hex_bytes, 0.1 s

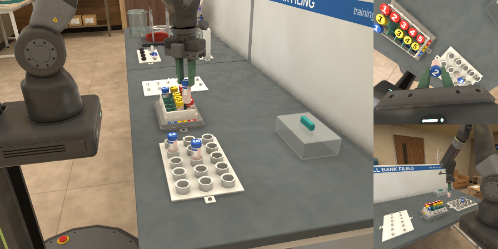R -11 317 899, 0 100 -1, 82 -1 -57, 26. Base. Camera 502, -1 46 89, 100 3 0

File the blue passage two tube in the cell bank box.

8B76DD800800800800CE5800800800
